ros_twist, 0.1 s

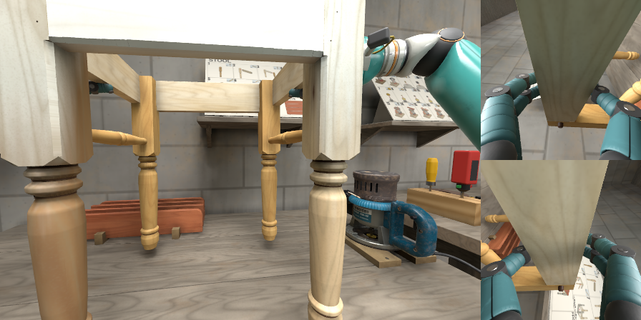R 546 -188 1158, 38 93 -2, 1 2 100, 63, tips 0 -46 145, 12 33 146, -12 34 146. L 562 182 1154, 36 -93 0, -2 -1 -100, 64, tips 0 47 145, 12 -34 146, -12 -34 146. Base. Head -9 4. Camera 190 -15 999, 98 -16 -8, -16 -99 0

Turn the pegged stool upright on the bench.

right_twist: {linear: {x: 0.000, y: 0.000, z: 0.000}, angular: {x: 0.00, y: 0.00, z: 0.00}}
right_gripper: {position: 0.048}
right_thumb: {thumb_x: 0.000, thumb_y: 0.000, thumb_z: 0.000}
right_index: {index_x: 0.000, index_y: 0.000, index_z: 0.000}
right_middle: {middle_x: 0.000, middle_y: 0.000, middle_z: 0.000}
left_twist: {linear: {x: 0.000, y: 0.000, z: 0.000}, angular: {x: 0.00, y: 0.00, z: 0.00}}
left_gripper: {position: 0.049}
left_thumb: {thumb_x: 0.000, thumb_y: 0.000, thumb_z: 0.000}
left_index: {index_x: 0.000, index_y: 0.000, index_z: 0.000}
left_middle: {middle_x: 0.000, middle_y: 0.000, middle_z: 0.000}
cmd_vel: {linear: {x: 0.000, y: -0.008}, angular: {z: 0.00}}
head: {pan: 0.00, tilt: 0.00}
